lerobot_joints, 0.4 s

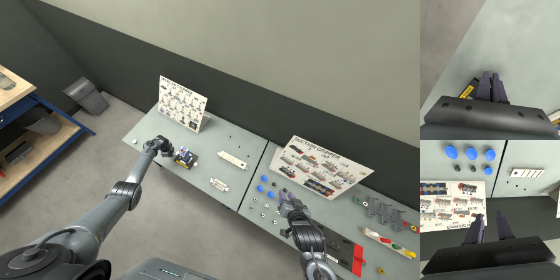R joints -38 12 11 136 -21 -51 26, 363 -300 314, 71 0 -71, 0 100 -1, 30. L joints 20 15 4 45 -29 -63 -59, 483 382 38, 0 0 -100, 97 23 0, 9. Torso joints 700. Base. Head 15 64. Camera 220 16 992, 42 11 -90, 26 -97 0
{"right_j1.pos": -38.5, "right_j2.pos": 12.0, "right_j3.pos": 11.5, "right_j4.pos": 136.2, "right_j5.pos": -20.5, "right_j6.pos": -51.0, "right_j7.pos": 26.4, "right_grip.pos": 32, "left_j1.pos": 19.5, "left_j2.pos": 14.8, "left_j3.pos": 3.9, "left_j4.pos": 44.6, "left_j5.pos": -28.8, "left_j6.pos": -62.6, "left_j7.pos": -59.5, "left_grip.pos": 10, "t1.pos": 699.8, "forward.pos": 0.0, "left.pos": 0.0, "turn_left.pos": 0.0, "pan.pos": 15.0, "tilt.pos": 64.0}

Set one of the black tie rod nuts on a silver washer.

{"right_j1.pos": -38.4, "right_j2.pos": 12.0, "right_j3.pos": 11.4, "right_j4.pos": 136.1, "right_j5.pos": -20.4, "right_j6.pos": -50.9, "right_j7.pos": 26.3, "right_grip.pos": 32, "left_j1.pos": 11.8, "left_j2.pos": 5.0, "left_j3.pos": 20.9, "left_j4.pos": 72.2, "left_j5.pos": -32.5, "left_j6.pos": -82.8, "left_j7.pos": -46.0, "left_grip.pos": 7, "t1.pos": 700.3, "forward.pos": 0.0, "left.pos": 0.0, "turn_left.pos": 0.0, "pan.pos": 15.1, "tilt.pos": 64.0}
